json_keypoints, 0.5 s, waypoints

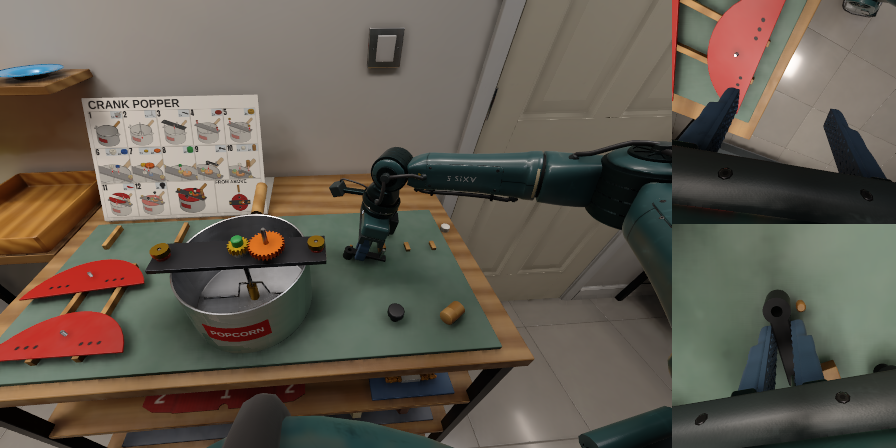R 511 -168 872, 7 19 -98, 94 -33 0, 15. L 364 360 1032, 0 -1 -100, -100 -8 0, 78. Base. Head -13 41. Camera 112 -19 1311, 74 -17 -65, -23 -97 0
{"right": {"points": [502.6, -191.2, 989.3, 494.4, -162.3, 871.8, 527.4, -173.8, 871.8]}, "left": {"points": [363.9, 361.0, 1152.1, 315.6, 356.1, 1032.0, 413.0, 364.2, 1032.2]}, "base": [0.0, 0.0, 0.000], "head": [-0.229, 0.708]}

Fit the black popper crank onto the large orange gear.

{"right": {"points": [500.4, -181.1, 1034.0, 498.2, -156.5, 916.1, 517.3, -162.8, 916.2]}, "left": {"points": [364.0, 361.0, 1151.8, 315.6, 356.0, 1031.7, 413.0, 364.1, 1032.0]}, "base": [0.0, 0.1, 0.000], "head": [-0.227, 0.708]}
